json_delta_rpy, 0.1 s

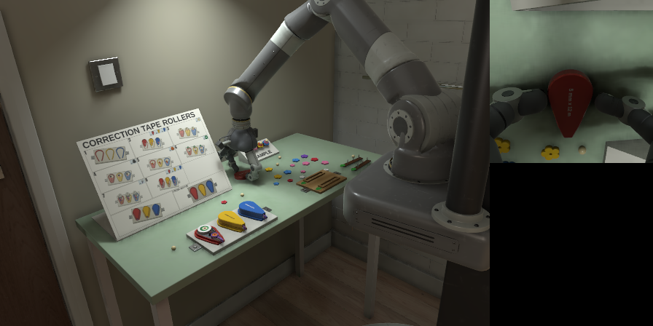R 657 -79 12, 8 -1 -100, 98 -18 8, 49, tips 0 -37 159, 30 123 159, 0 35 161, -30 123 158. Base. Camera -177 801 569, 63 -67 -39, -75 -66 -7

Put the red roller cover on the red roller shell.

{"arm": {"thumb": {"thumb_x": 0.0, "thumb_y": 1.9, "thumb_z": -0.5}, "middle": {"middle_x": 0.0, "middle_y": -2.3, "middle_z": -0.6}}}
